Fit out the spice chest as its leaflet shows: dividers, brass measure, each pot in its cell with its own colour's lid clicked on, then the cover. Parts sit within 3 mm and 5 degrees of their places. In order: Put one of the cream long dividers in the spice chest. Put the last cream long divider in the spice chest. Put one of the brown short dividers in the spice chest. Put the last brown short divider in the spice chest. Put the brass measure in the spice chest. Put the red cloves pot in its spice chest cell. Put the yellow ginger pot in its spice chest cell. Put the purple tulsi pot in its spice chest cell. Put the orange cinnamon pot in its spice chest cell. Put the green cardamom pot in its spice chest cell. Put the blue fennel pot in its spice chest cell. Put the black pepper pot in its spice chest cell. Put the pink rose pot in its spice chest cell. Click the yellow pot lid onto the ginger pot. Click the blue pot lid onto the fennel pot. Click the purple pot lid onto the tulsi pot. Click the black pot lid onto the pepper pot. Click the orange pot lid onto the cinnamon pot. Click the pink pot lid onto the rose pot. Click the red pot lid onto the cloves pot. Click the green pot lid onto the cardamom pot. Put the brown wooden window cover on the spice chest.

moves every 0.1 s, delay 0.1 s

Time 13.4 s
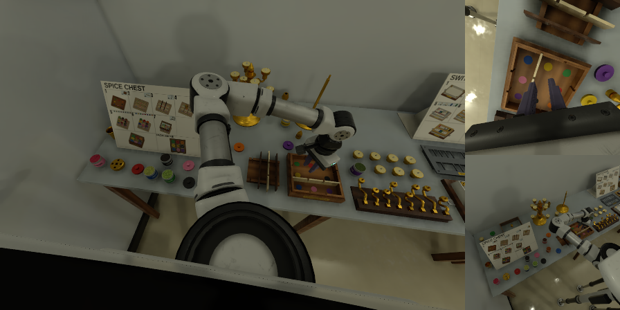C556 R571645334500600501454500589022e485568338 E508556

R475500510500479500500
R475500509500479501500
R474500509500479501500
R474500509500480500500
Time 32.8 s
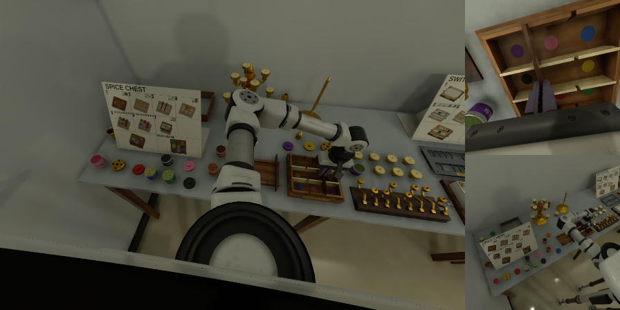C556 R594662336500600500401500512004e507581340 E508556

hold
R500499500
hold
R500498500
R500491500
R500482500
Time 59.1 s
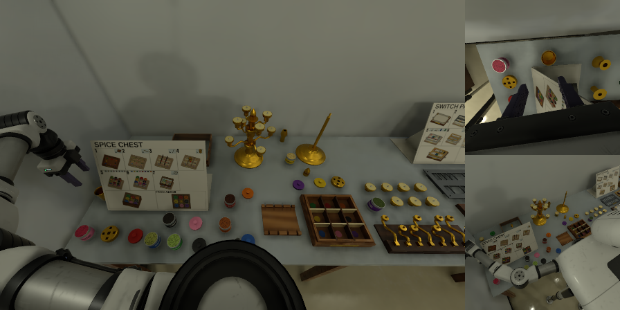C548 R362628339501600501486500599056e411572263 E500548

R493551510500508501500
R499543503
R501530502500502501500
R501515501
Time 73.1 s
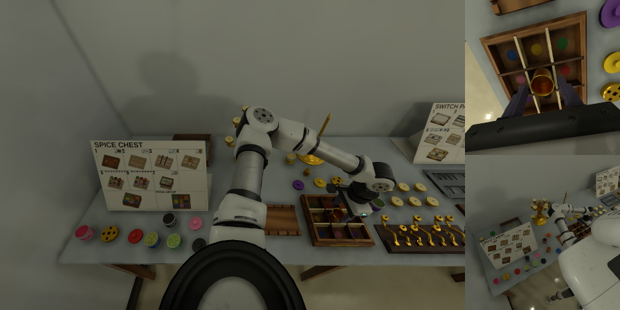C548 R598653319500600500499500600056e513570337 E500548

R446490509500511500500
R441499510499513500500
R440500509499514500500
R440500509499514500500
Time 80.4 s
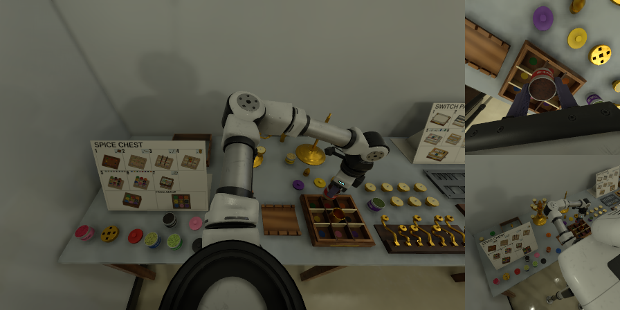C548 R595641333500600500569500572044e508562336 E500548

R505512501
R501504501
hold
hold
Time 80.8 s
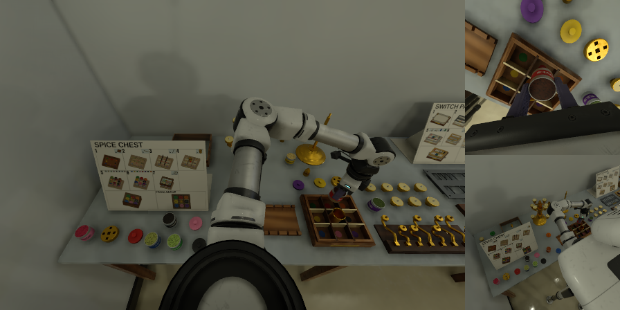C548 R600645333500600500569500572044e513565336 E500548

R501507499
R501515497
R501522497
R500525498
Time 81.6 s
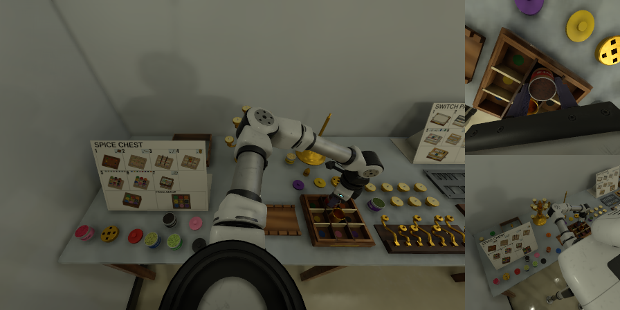C548 R600659332500600500569500572044e515572336 E500548

hold
R500501500
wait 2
R500501500500500501511
hold
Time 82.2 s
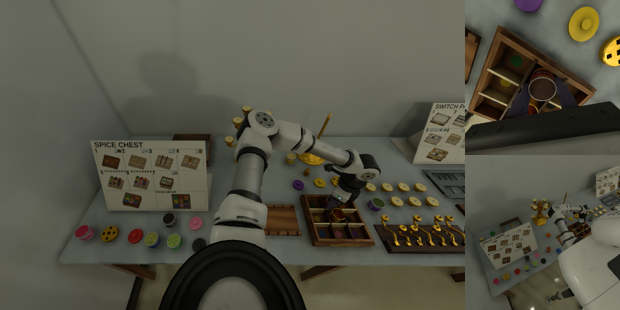C548 R600661332500600500569500572044e516574337 E500548

hold
hold
hold
hold
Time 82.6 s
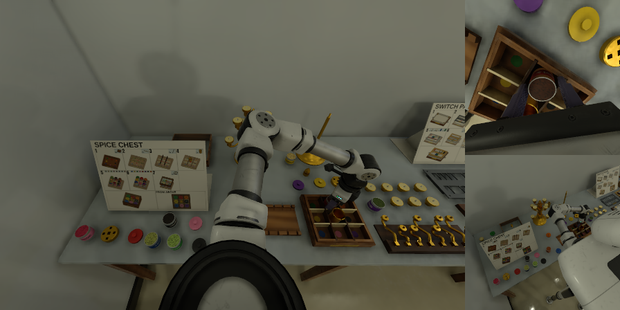C548 R600662332500600500569500572055e516574336 E500548

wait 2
R500490501
R499479503
R495468512500501499500
R490466523
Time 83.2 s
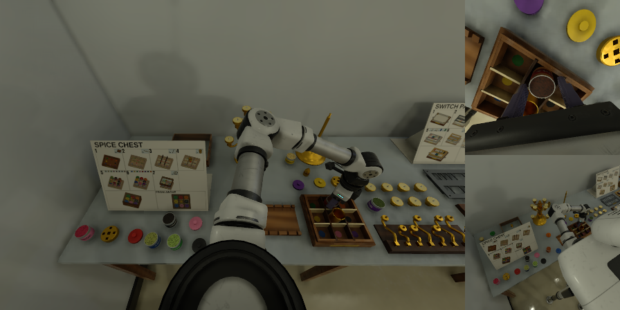C548 R600658333500600500569500572055e515572336 E500548

R483475539500502500500
R479489550500503501500
R475498556500504501500
R475500557500504500500
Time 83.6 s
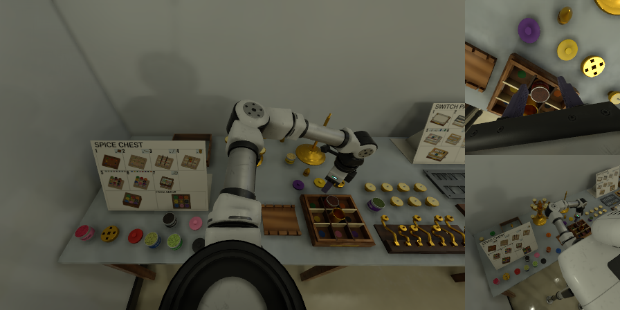C548 R594648346500600500572500570055e508567337 E500548

R475500556500503500500
R475501556500503500500
R476501556500503500500
R475501556501504500500
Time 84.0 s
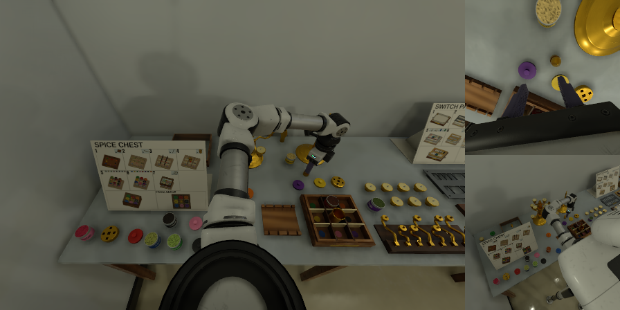C548 R584648369500600500575500566055e502570338 E500548

R476502554501504500500
R478505549
R485511535
R493516518501501501500
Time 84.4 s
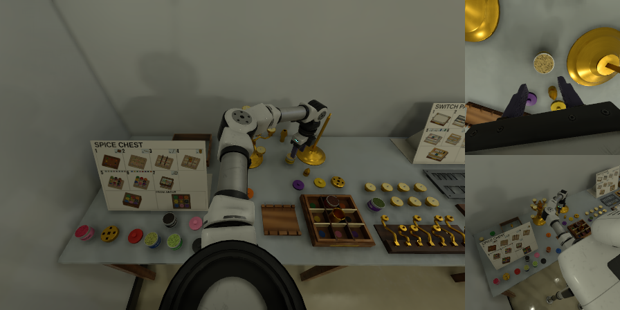C548 R574648390500600500578500563055e503574338 E500548

R498513506
hold
hold
hold
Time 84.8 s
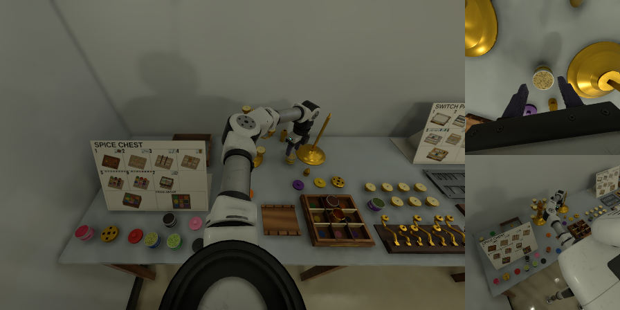C548 R572653395500600500578500562055e505577338 E500548

R501506500
R502513499
R503522499
R502526500
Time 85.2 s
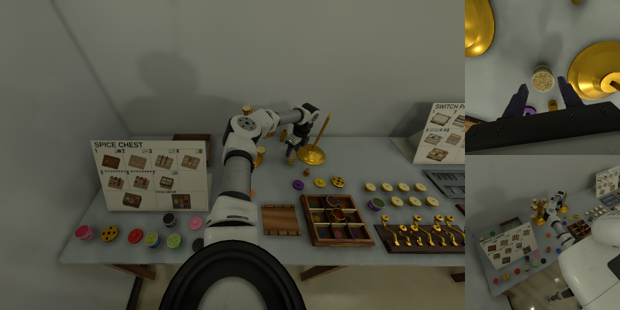C548 R573656395500600500578500562055e506579338 E500548

R501524500
R500518499
R500509500
R500504500
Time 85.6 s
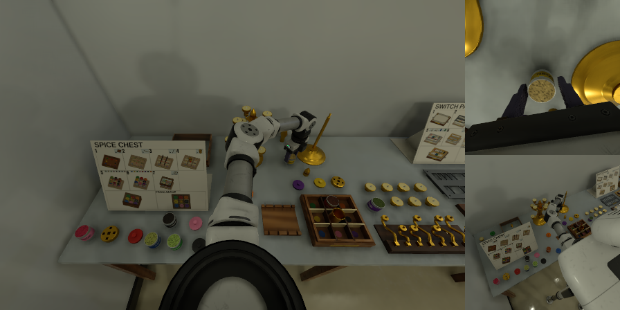C548 R573665395500600500578500562055e507584337 E500548

hold
hold
R500500500500500500460
R500500500500500500460
R500500500500500500460
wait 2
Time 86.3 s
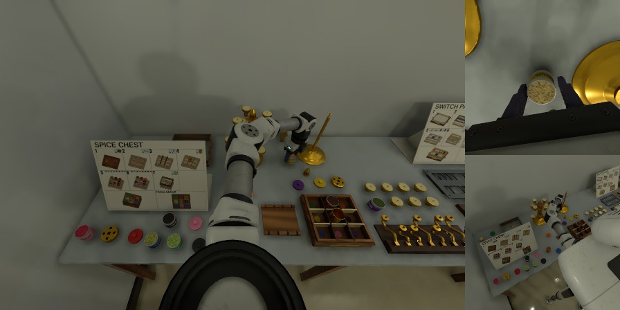C548 R573665395500600500578500562055e508584337 E500548

R500500500500500500460
R500500500500500500490
R500500500500500500490
R500500500500500500490
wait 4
R500491500
R500480500
R500465500
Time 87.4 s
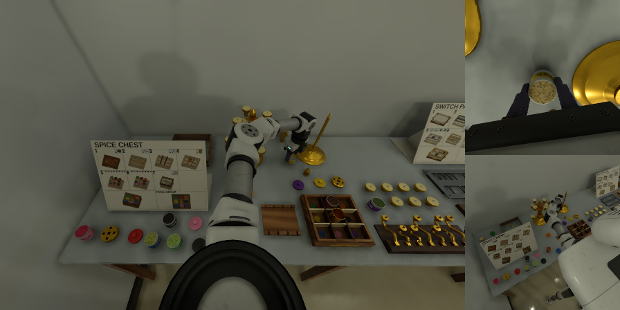C548 R573665395500600500578500562044e507584337 E500548

R501456496
R503452485
R504457471499500500500
R506469457
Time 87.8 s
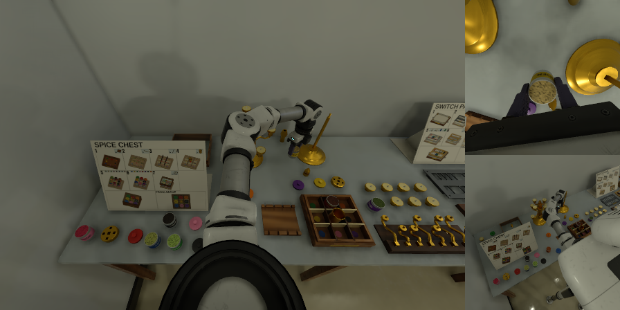C548 R573649393500600501578500562044e504575338 E500548

R507482449
R509492444
R509497442
R509499441499500499500e492488498
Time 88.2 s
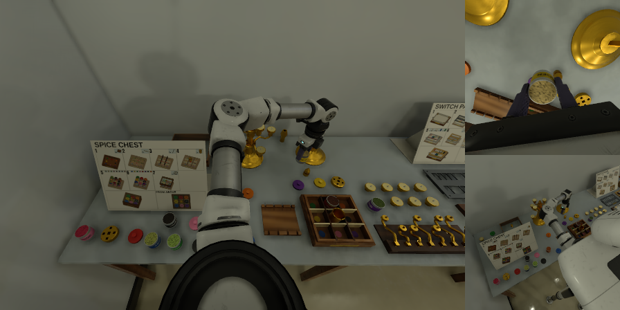C548 R576640374500600501579500562044e496566337 E500548

R509500442e496488498
R508500442
R509500442
R509500442
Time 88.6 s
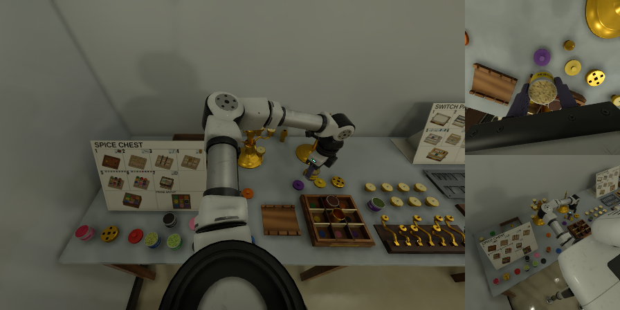C548 R580640351500600501579500562044e493561336 E500548

R509500443
R508502445
R507505450
R505511466
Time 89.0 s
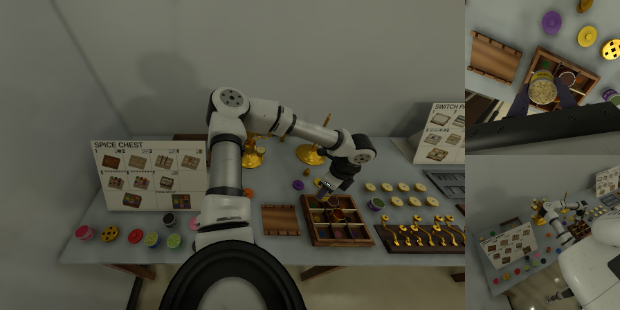C548 R583640328500600501579500562044e497558336 E500548

R502515482
R501512495
hold
hold
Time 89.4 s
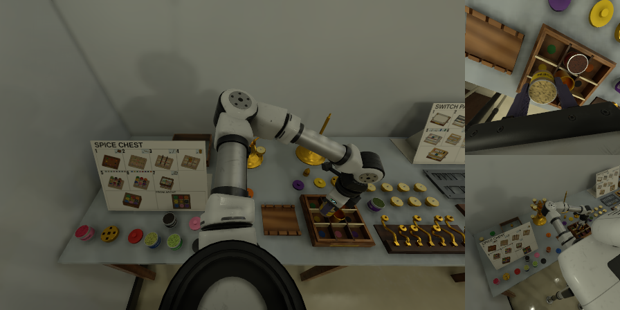C548 R585645318500600500578500562044e501560336 E500548

hold
R499508500
R498517500
R498525500
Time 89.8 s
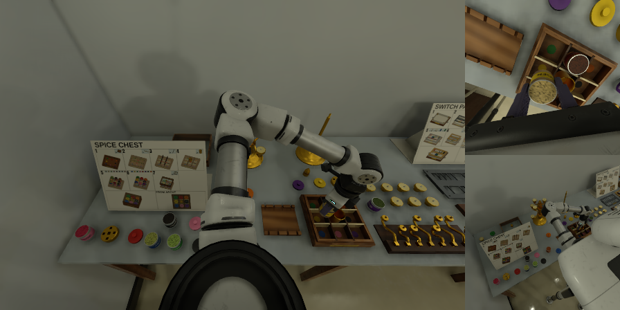C548 R585647319500600500578500562044e501561336 E500548

R499527500
R499529500
R500527500
R500521500
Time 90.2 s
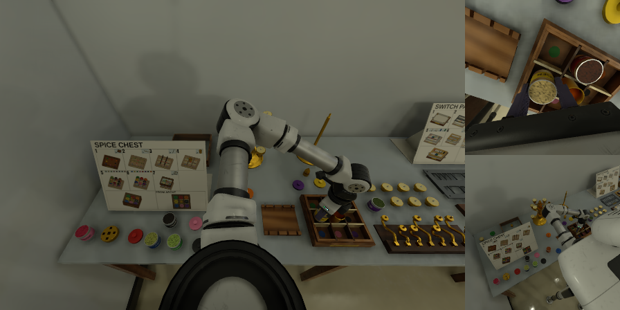C548 R584658319500600500579500562044e503567337 E500548

R500514500
R500507500
hold
hold
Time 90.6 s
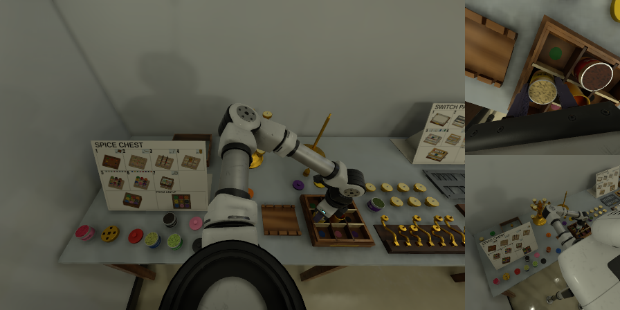C548 R584663319500600501578500562044e504570338 E500548

R500495500
R500485500
R501469500
R500460500
R500466501
